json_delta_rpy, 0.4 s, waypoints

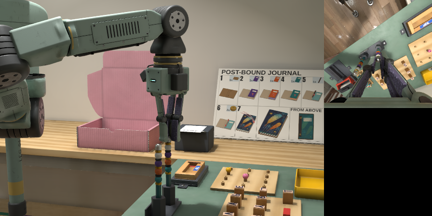R 627 -31 170, 0 0 -100, 53 85 0, 11. Camera 898 -979 369, -28 95 -14, 96 29 0

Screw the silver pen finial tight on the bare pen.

{"arm": {"position": {"x": 0.1, "y": 0.0, "z": 0.0}, "rotation": {"roll": 0.0, "pitch": 0.1, "yaw": -50.2}, "grip": 0.06}}
